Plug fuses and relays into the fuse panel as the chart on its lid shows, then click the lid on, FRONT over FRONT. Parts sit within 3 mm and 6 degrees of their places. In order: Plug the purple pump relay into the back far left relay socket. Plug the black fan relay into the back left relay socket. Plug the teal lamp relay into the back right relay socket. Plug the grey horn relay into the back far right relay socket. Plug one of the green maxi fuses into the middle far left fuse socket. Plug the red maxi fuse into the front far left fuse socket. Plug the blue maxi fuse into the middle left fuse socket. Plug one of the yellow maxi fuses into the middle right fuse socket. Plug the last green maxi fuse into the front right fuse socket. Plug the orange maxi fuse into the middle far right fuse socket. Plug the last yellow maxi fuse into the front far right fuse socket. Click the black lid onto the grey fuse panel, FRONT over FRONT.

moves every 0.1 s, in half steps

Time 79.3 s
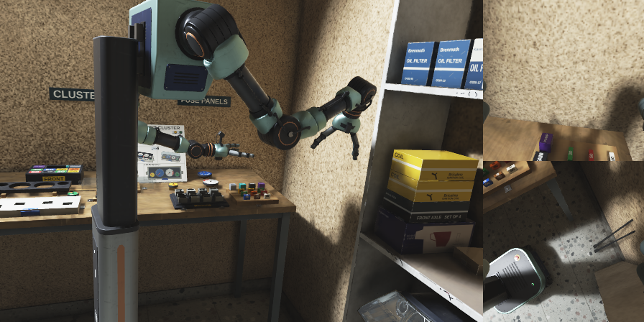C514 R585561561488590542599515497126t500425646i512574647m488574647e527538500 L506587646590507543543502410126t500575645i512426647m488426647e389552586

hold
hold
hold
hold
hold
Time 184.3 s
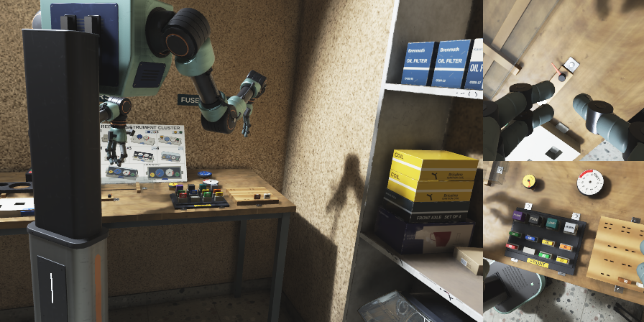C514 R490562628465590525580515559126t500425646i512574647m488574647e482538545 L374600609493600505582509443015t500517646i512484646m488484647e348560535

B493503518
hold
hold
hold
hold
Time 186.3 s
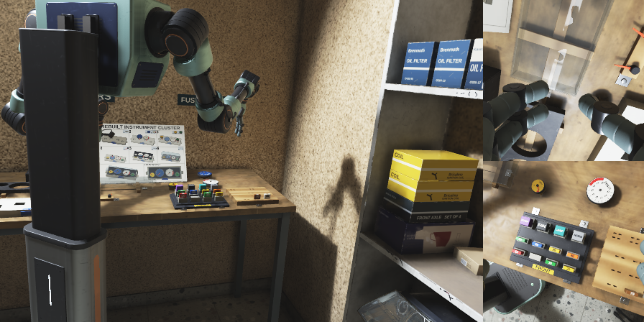C514 R485562629464590524578515561126t500425646i512574647m488574647e479539546 L343604628490599502552507415025t500522646i512479646m488479647e315550555

L409474553497520500500
L410466552497516500500
L413458551500514500500
L418452548502512501500
L420446544503508500500
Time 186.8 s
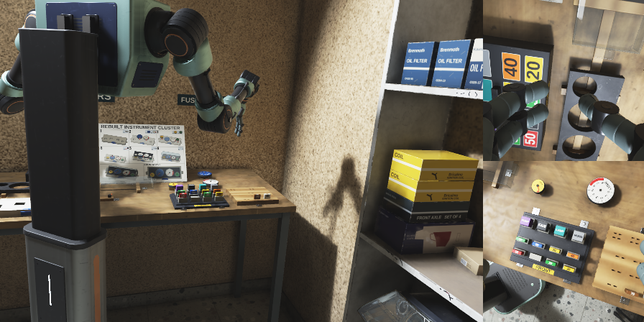C514 R484562629464590524578515561126t500425646i512574647m488574647e479539546 L319596642490600501538505408025t500522646i512479646m488479647e298535566

L420438544504508498500
L421434543504506498500
L425432540506506499500
L428426537508504499500
L432422535508504499500
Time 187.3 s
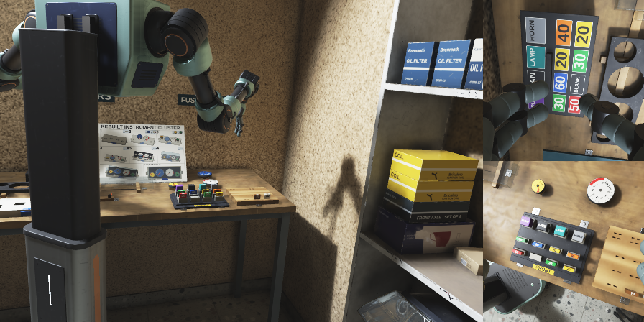C514 R484562629464590524578515561126t500425646i512574647m488574647e479539546 L299579655492600506533508406025t500522646i512479646m488479647e287517572

L437422531508504499500
L450434523508502499500
L464450516
L484474506503500500500
hold
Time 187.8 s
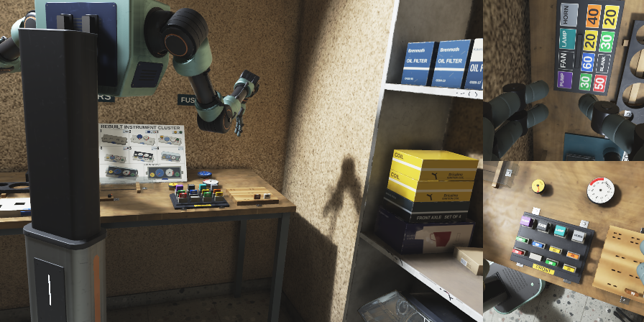C514 R484562629464590524578515561126t500425646i512574647m488574647e479539546 L287564661494599512532513406025t500522646i512479646m488479647e283506575

hold
hold
hold
L500496493
L501496491
L502496494
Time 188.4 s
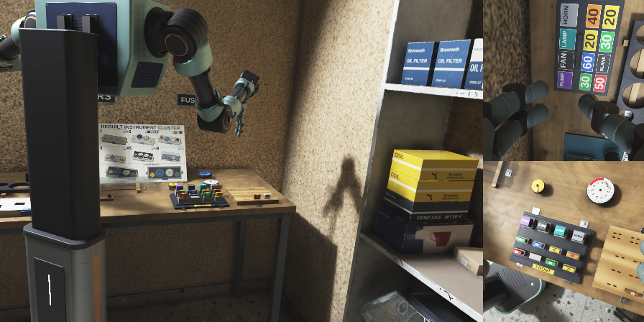C514 R484562629464590524578515561126t500425646i512574647m488574647e479539546 L287564661494599512532513406025t500522646i512479646m488479647e282505574

hold
hold
hold
R501502496 L501500496
R501510496e500510503 L501508496e502516501
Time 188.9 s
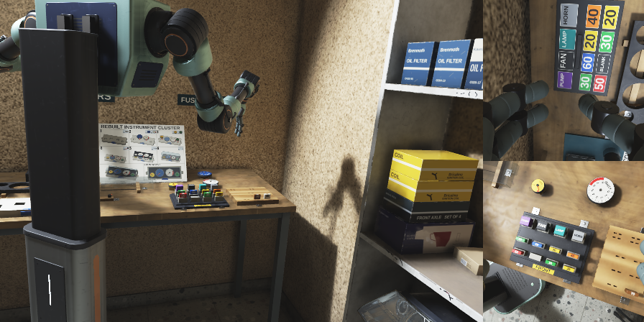C514 R484562629464590524578515561126t500425646i512574647m488574647e479539546 L287565661494599512532513406025t500522646i512479646m488479647e283505574

R502524497e500524503 L502522494e502530501
R501538498e500536503 L502536494e502544501
R501546498e499542502 L501546496e504552501
R500550497e500544500 L500550497e506556502
R502544497e500542500 L501544496e504552501
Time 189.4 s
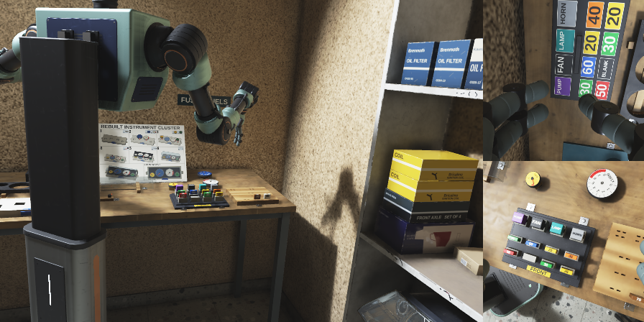C514 R484574629464590524578515561126t500425646i512574647m488574647e479548545 L287577661494599512532513406025t500522646i512479646m488479647e283515574

R502544497e500542500 L501542496e503550502
R502542497e500542503 L502540494e503550502
R501540496e500542503 L501538496e503548502
R501538496e500540503 L502538497e503548502
R501538498e500538503 L501536496e503546502
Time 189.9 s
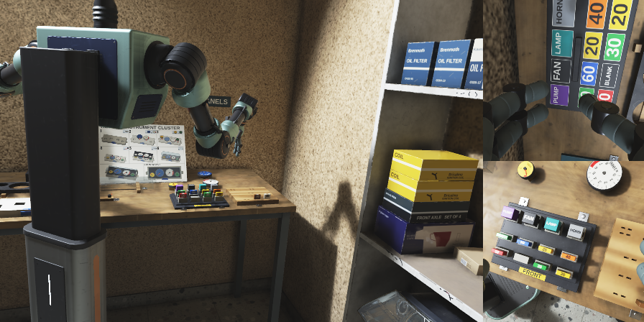C514 R484585629464590524578515561126t500425646i512574647m488574647e479560545 L287588661494599512532513406025t500522646i512479646m488479647e283527574

R501538498e500538503 L501538496e502546501
R501540498e500540503 L501538496e502546501
R501540496e500542503 L501540496e503548502
R501536496e500540503 L501534496e502544501
R501526496e501534506 L502524497e500536503
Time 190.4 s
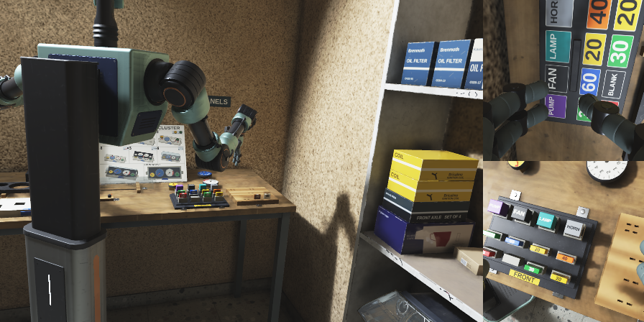C514 R484596629464590524578515561126t500425646i512574647m488574647e479571545 L287599661494599512532513406025t500522646i512479646m488479647e283538574

Re501518506 L502510497
R501500498 L501500496
hold
hold
hold
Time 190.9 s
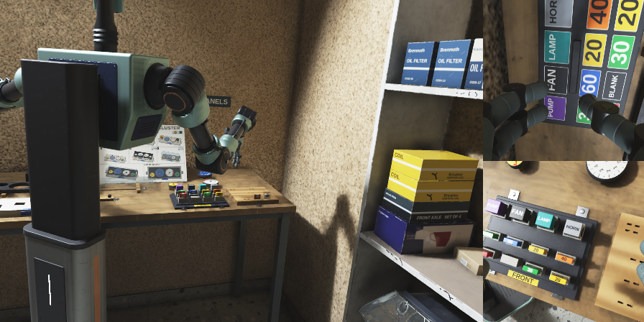C514 R484597629464590524578515561126t500425646i512574647m488574647e479573546 L287599661494599512532513406025t500522646i512479646m488479647e282540574

L501514496497502498500
L502530497491502496500
L505548496487500494500
L508558496486500492500
L506554495487502494500
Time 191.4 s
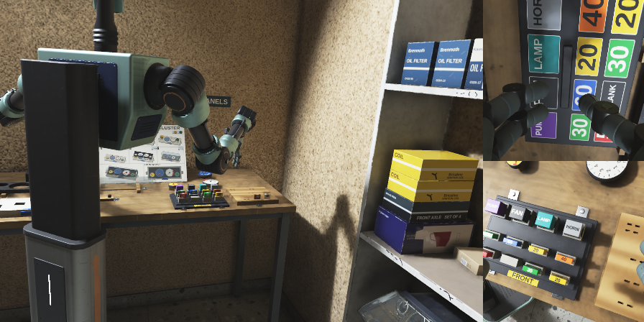C514 R484597630464590524578515561126t500425646i512574647m488574647e479573546 L288611660500600502532502405025t500522646i512479646m488479647e290550578

L503538495
L501518496
L501504496
L501498496500500500500
hold
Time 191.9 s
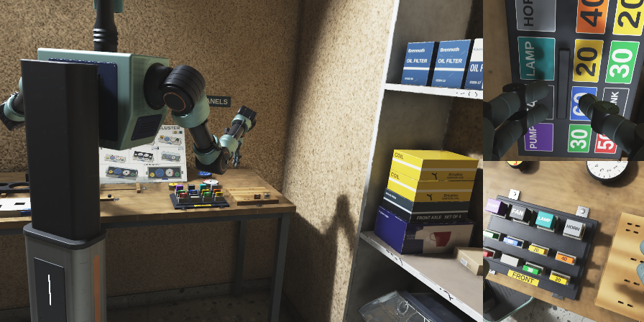C514 R484597629464590524578515561126t500425646i512574647m488574647e479573546 L288615660500600500531500405025t500522646i512479646m488479647e294554580

hold
hold
L502496497
hold
L501494498
hold
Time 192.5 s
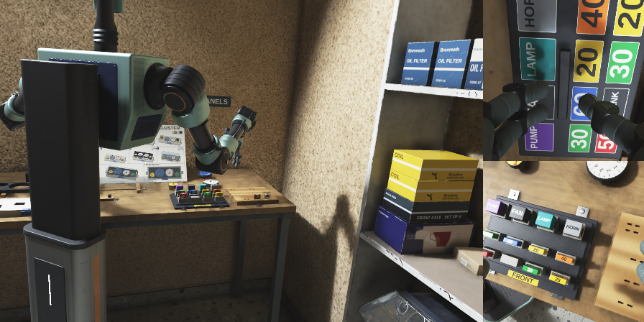C514 R484597629464590524578515561126t500425646i512574647m488574647e479573546 L288614661500600500531500405025t500522646i512479646m488479647e294554580

hold
hold
L502514497t500497499i500501500m500502499
L502532497499500502500t500492497i500505498m500506498
L501538498t500496499i500502500m500503500
L501532498t500501501m500500501
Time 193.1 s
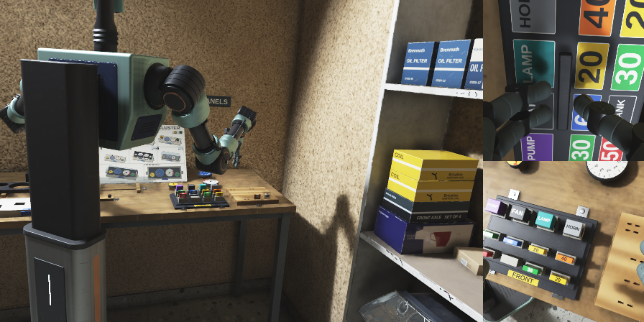C514 R484597629464590524578515561126t500425646i512574647m488574647e479573546 L288620661500600499531499405017t500517644i512482646m488483646e297557582

L501516498i500499501m500498501
hold
R501498496 L501498496
Lt500496500i500504500m500504500
Lt500495500i500505500m500505500
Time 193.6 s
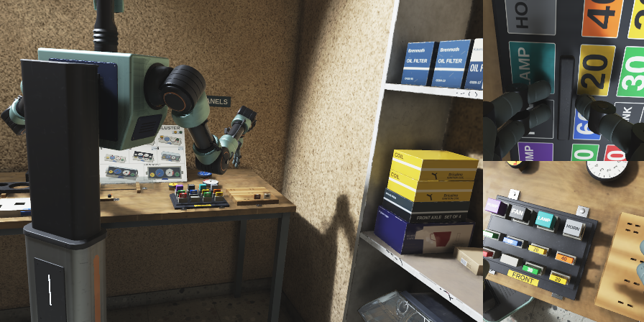C514 R484597629464590524578515561126t500425646i512574647m488574647e479574546 L288622661500600500531500405020t500519646i512482647m488482647e298557582

Lt500495500m500505500
Lt500494500i500505500m500505500
Lt500494500i500505500m500505500
Lt500494500i500505500m500502500
Lt500491496i500506497m500507497
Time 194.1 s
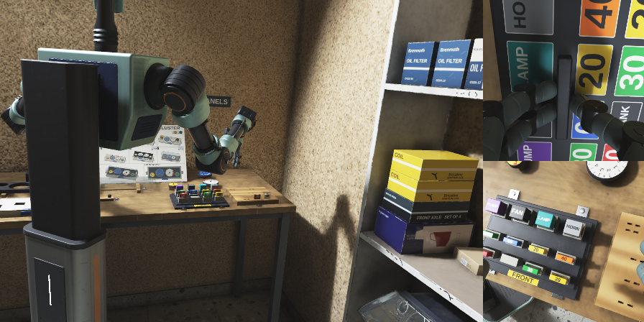C514 R484597629464590524578515561126t500425646i512574647m488574647e479573546 L288622661500600500531500405009t500513647i512487647m488487647e298557582

Lt500476486i500519491m500520490
Lt500464473i500530482m500531482
Lt500461470i500533480m500533480
L501494496m500534480
L501478496
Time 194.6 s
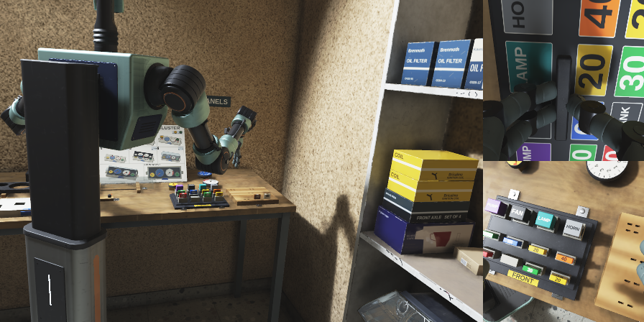C514 R484597629464590524578515561126t500425646i512574647m488574647e479574546 L288623661500600500531500405005t500510645i512488646m488488646e297557582

L501460498
L501444498
L502434497
L501426496
L501422496
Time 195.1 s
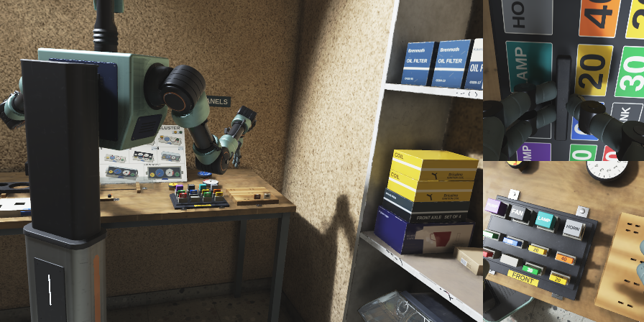C514 R484597629464590524578515561126t500425646i512574647m488574647e479574546 L288609661499600500531500405005t500510645i512488646m488488646e293552581

L501432496
L502448497
L502472497
hold
L501496496
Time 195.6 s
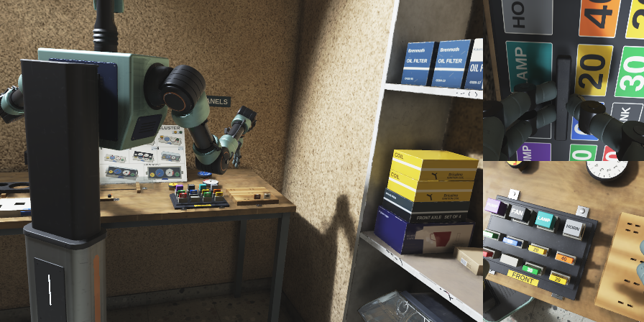C514 R484597629464590524578515561126t500425646i512574647m488574647e479574546 L288599661500600500531500405005t500510645i512488646m488488646e290547581

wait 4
L502498494
hold
hold
hold
B498499500
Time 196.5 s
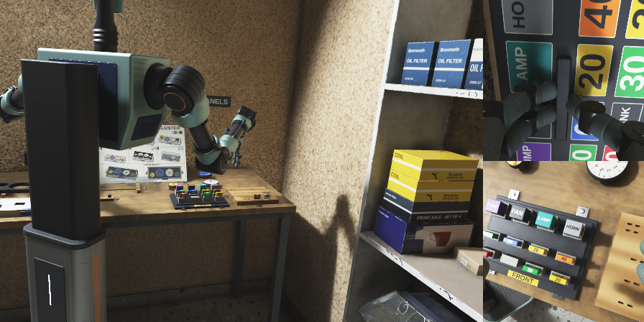C514 R484597629464590524578515561126t500425646i512574647m488574647e479574546 L288599661500600500531500405005t500510645i512488646m488488646e290547581

B492495500
Lt500463472i500533480 B483489500
B473483500
B465478500
B458473500
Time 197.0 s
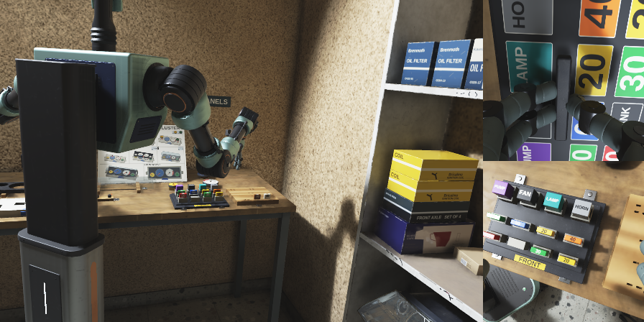C514 R487597618464590524578515561126t500425646i512574647m488574647e482574534 L290599649500600499531499405005t500510645i512488646m488488646e292547569

B451468500
B447466500
B445465500
B442463500
B441462500
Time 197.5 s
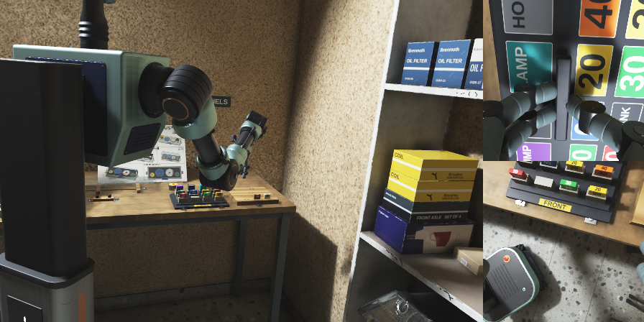C514 R493597585464590524578515561126t500425646i512574647m488574647e488574501 L297599616500600500531500405005t500510645i512488646m488488646e299547537

B442463500
B446466500
L500498500 B449467500
B456471500
B462475501
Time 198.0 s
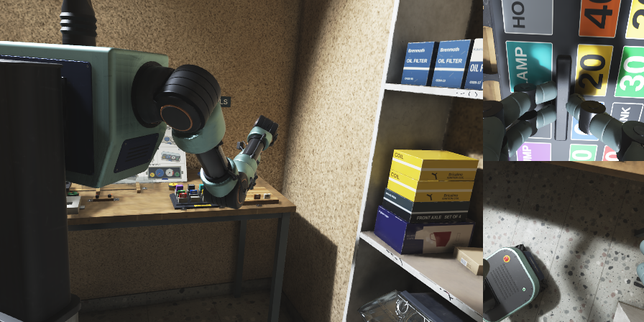C514 R500596552464590524578515561126t500425646i512574647m488574647e494573469 L303599583500600500531500405005t500510645i512488646m488488646e306548504

B469481501
B478486500
B487492499
B495497499
B501502493
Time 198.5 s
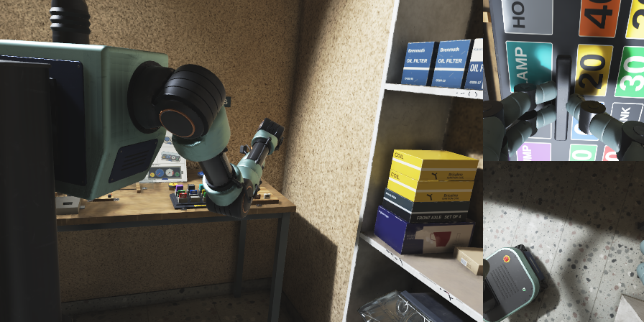C514 R502597539464590524578515561126t500425646i512574647m488574647e497573457 L306599571499600500531500405005t500510645i512488646m488488646e308548492

B504506483
B505510471
B506514461
B508517451
B510519442
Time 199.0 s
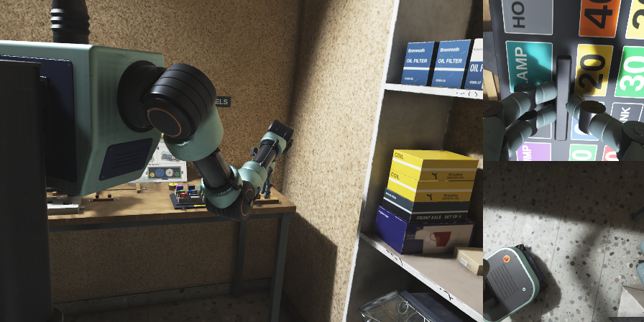C514 R512597534467590528584515552126t500425646i512574647m488574647e497574452 L320599588500600500520500402005t500510645i512488646m488488646e314547508

B512522434
B512523429
B514525423
B515526419
B515528417
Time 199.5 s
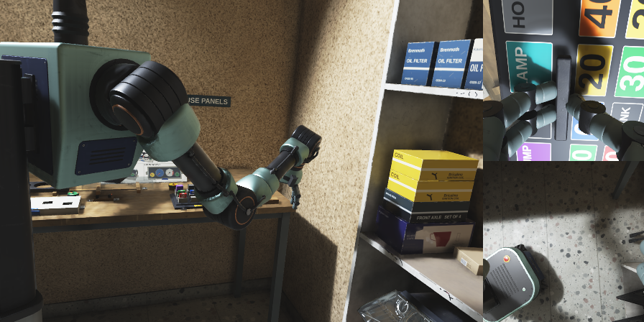C514 R533597516476590536595515528126t500425646i512574647m488574647e497573440 L363599618500600500493500400005t500510645i512488646m488488646e335547544

B514527419
B514526421
B514525423
B513524427
B512522435
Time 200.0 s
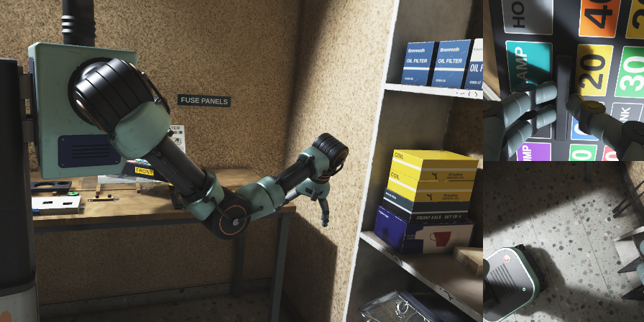C514 R549597491487590541599515500126t500425646i512574647m488574647e493574429 L414599638499600500465500406005t500510645i512488646m488488646e367547574

B511520440
Lt500463473i500534479m500534479 B509517449
B507513459
B505510469
B503506480
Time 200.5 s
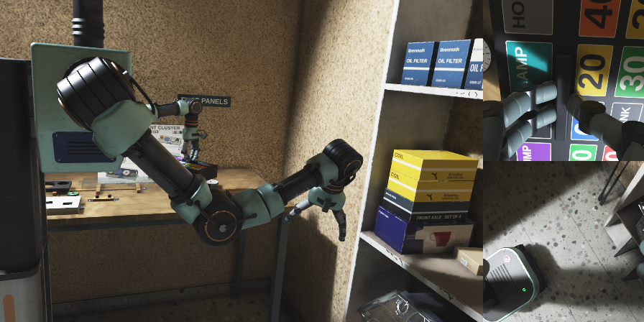C514 R555597474494590543597515483126t500425646i512574647m488574647e489574422 L449599642499600500449500414005t500510645i512488646m488488646e390547587

B501503491
hold
hold
hold
hold
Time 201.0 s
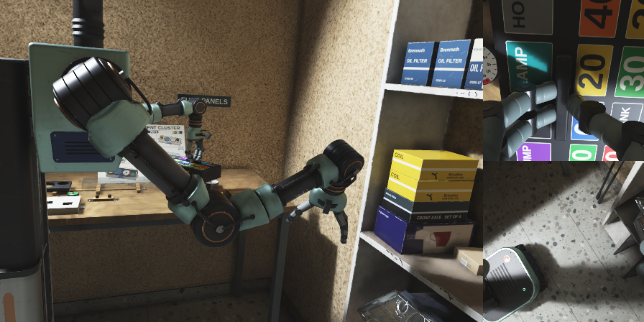C514 R555597472495590543597515481126t500425646i512574647m488574647e489574422 L451599642499600500448500415005t500510645i512488646m488488646e392547588

hold
L507496480500488500500
L516496463500476500500
L524496448500468500500
L528496442500466500500
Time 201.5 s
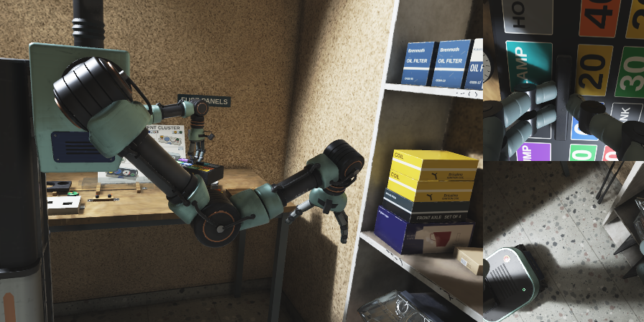C514 R556597472495590543597515481126t500425646i512574647m488574647e489574422 L455599636499600500461500408005t500510645i512488646m488488646e392549588

L527496441500464500500
L524496441500464500500
L522496440500462500500
L520496441500462500500
L516496438498462499500
